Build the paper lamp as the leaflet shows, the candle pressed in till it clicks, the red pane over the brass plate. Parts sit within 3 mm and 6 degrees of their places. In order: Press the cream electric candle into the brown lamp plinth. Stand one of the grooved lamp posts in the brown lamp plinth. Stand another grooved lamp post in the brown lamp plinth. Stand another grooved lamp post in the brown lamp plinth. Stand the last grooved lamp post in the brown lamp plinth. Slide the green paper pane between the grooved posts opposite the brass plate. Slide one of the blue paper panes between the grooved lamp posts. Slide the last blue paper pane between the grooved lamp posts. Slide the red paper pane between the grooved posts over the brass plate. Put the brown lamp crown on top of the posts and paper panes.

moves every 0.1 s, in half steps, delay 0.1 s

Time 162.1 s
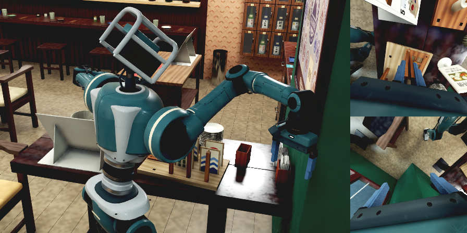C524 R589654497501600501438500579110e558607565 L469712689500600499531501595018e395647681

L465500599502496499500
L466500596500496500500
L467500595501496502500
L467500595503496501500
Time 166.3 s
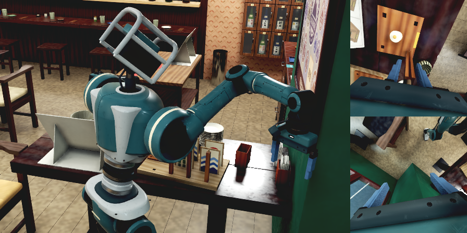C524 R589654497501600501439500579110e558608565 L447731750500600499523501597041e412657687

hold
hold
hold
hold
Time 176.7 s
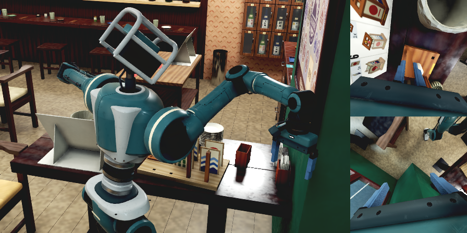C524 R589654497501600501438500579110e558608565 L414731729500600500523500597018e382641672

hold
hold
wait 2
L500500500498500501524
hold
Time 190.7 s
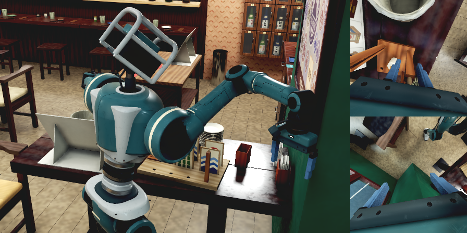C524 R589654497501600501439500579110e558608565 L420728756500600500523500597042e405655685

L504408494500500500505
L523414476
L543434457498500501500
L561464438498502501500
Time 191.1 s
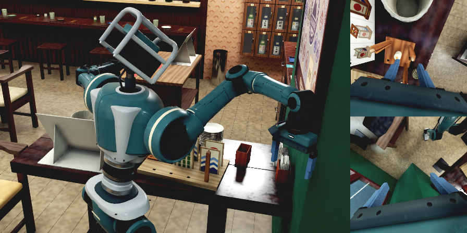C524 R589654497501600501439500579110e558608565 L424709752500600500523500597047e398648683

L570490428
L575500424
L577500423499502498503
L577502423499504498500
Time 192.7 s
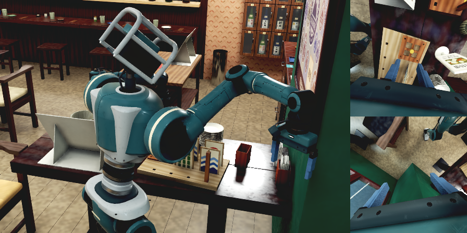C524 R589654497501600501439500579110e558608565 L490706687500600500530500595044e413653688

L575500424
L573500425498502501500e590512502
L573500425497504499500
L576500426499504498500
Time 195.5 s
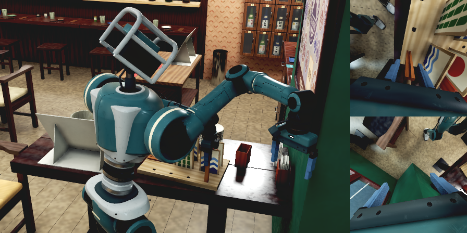C524 R589654497501600501439500579110e558608565 L543734634500600500535500594044e477673669

L500500500500500500460
hold
hold
hold
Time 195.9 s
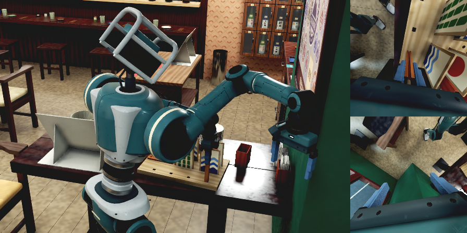C524 R589654497501600501439500579110e558608565 L543734634500600500535500594018e477673669

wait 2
L501476502
L500448500e505472511
L500424500e506460515
L500408500e509456511
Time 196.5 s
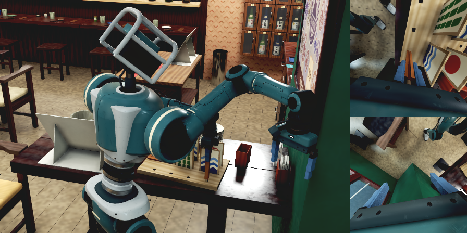C524 R589654497501600501438500579110e558608565 L543729634500600499535500594018e477670670

L499398498e510454509
L496398502e508452510
L489402509
L476408521e487442522
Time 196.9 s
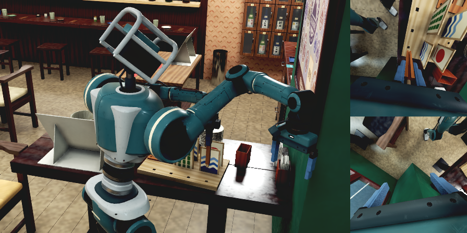C524 R589654497501600501439500579110e558608565 L543707634501600500535500594018e479660673

L456432540500498500500e459444538
L436456556e436466545
L427480564501496502500
L422496568
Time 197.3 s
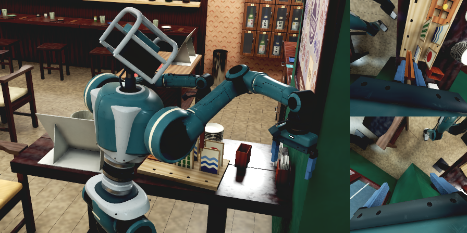C524 R589654497501600501439500579110e558608565 L534691642501600500534499594018e470650681

L422502568
L422502568498498501500
L424500568498496501500
L422500568501496502500
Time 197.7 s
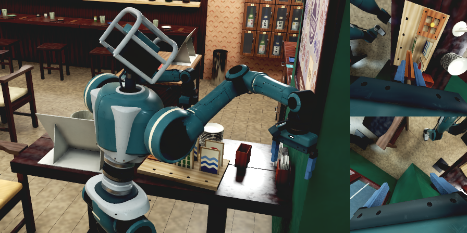C524 R589654497501600501439500579110e558608565 L514691659501600500532500595018e444650690

L423500570
L423500570500498500500e403488501
L422500568500496500500e403484494
L422500568
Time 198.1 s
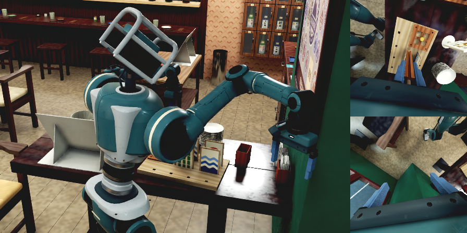C524 R589654497501600501439500579110e558607565 L497691675501600500530500596018e421648690

L424502568501496502500
L424500568
L422500568500498500500
L422500568500496500500
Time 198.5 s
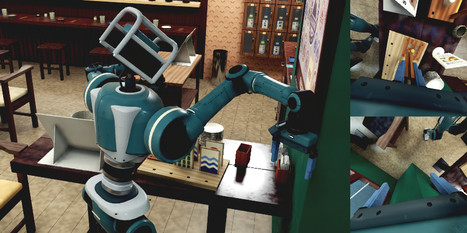C524 R589654497501600501439500579110e558607565 L482691688500600500527500596018e407646687

L423500570
L422500568501498502500
L422500568501498502500
L424502568500496500500
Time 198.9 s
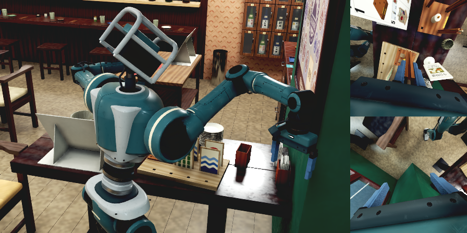C524 R589654497501600501439500579110e558607565 L464691703500600500526500597018e393644680

L424510568
L429522564503498501500
L443544551503498501500
L459564536
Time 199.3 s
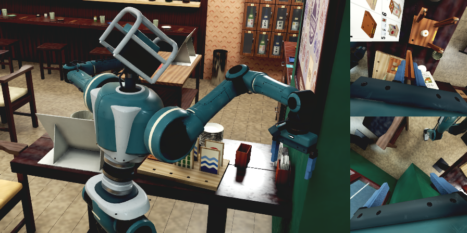C524 R589654497501600501439500579110e558607565 L446694719500600500523500597018e385641675

L477576522500498500500
L491582510
L499584503
L502580499
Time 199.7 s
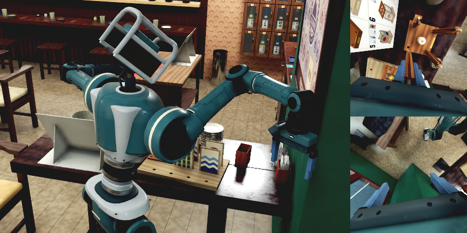C524 R589654497501600501439500579110e558607565 L441709723500600500522500597018e385642675

L502566499
L500546500
L500522500
L500506500
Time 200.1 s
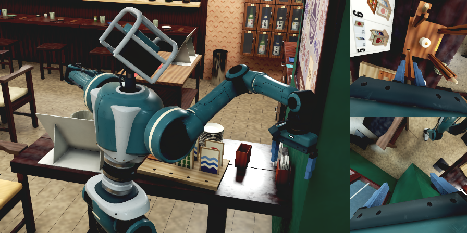C524 R589654497501600501439500579110e558607565 L441724723500600500522500597018e388644677

hold
hold
L499500498
L500502496
L500506496
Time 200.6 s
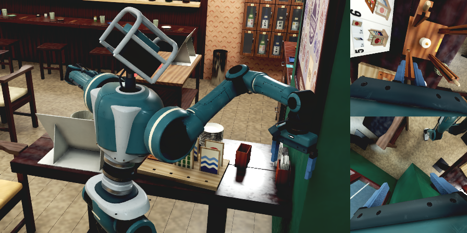C524 R589654497501600501439500579110e558607565 L441725723500600500522500597018e388644677

L498508496
L499510498
L500510500
L500510500
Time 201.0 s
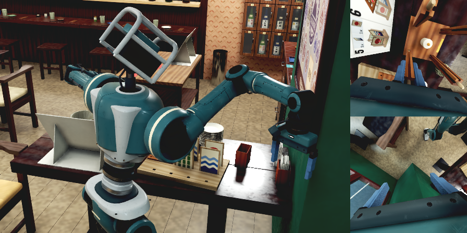C524 R589654497501600501438500579110e558607565 L441727722500600500522500597018e388644677

L500510500
L500510500
L500510500
L500510500
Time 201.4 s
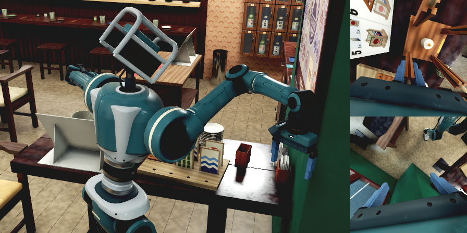C524 R589654497501600501438500579110e558607565 L441729723500600500522500597018e389645678

L500508500
L500508500
L500510500
L500510500
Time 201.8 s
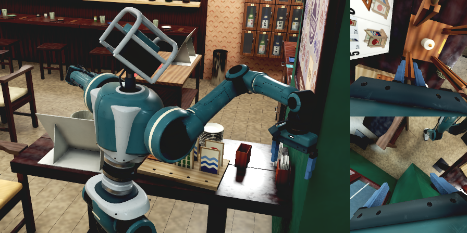C524 R589654497501600501439500579110e558607565 L441731723500600500522500597018e389646678

L500500500
hold
hold
hold
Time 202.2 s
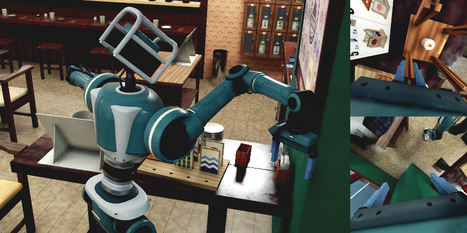C524 R589654497501600501439500579110e558607565 L441731723500600500522500597018e389646678

hold
hold
L500500500500500500524
hold
hold
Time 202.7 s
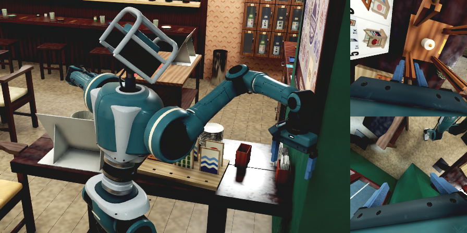C524 R589654497501600501439500579110e558607565 L441731723500600500522500597033e389646678

hold
hold
hold
hold
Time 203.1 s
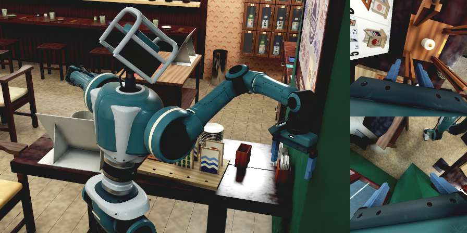C524 R589654497501600501439500579110e558607565 L441731723500600500522500597042e389646678

hold
L499476498
L499448498
L500422500
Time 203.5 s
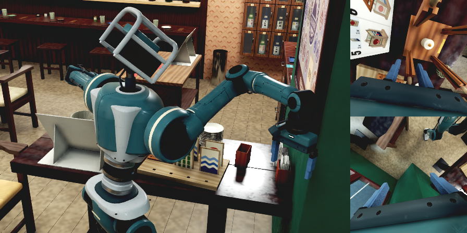C524 R589654497501600501439500579110e558607565 L441728722500600500522500597042e388645677

L505410496500500500492
L525416481500502500500
L548434463
L568464449498504501500
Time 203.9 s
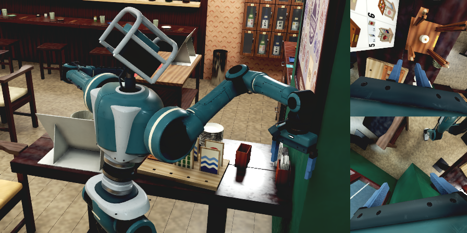C524 R589654497501600501439500579110e558607565 L445709720500600501523499597034e385642675

L579488440
L584500436500504500500
L584500436500504500500
L582500436500504500500
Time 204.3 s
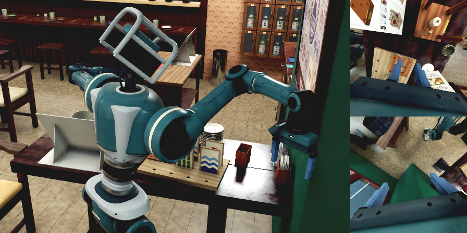C524 R589654497501600501439500579110e558607565 L464706704500600500526500596034e394646681

L584500436500504500500
L585500437500504500500e565522527
L585500437500504500500
L584500436500504500500
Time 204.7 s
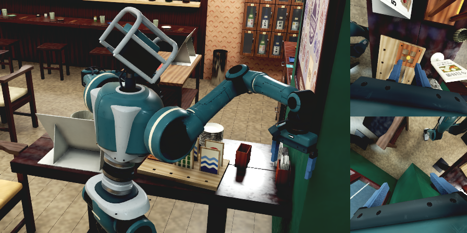C524 R589654497501600501439500579110e558607565 L481706692500600501529499596034e404650685

L584500436497504499500
L582500436499504498500
L582502436500504500500
L582504436500506500500e593516501
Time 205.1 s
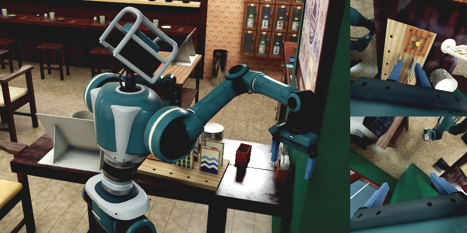C524 R589654497501600501438500579110e558607565 L502706676500600500532500595034e429657689

L579512440e593510495
L566536449500504500500e573522490
L548560463
L525560481
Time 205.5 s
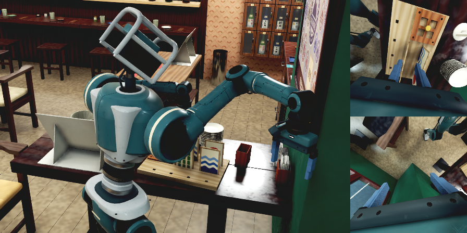C524 R589654497501600501439500579110e558608565 L516714665499600500535500594034e445662687

L507546495
L500524500
hold
hold
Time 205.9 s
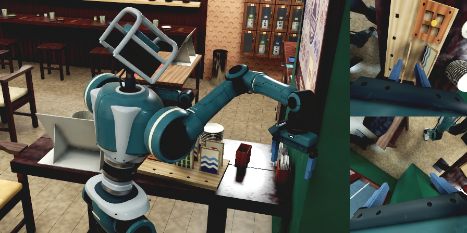C524 R589654497501600501438500579110e558608565 L517720664500600500535500594034e446665686

L500500500
L500504500
L501522502499500498500
L501544502
L500564500
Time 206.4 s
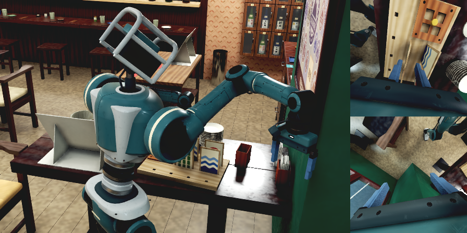C524 R589654497501600501439500579110e558608565 L517724665500600500535500594034e446666686

L500572500
L501560502
L500542500
L499522498
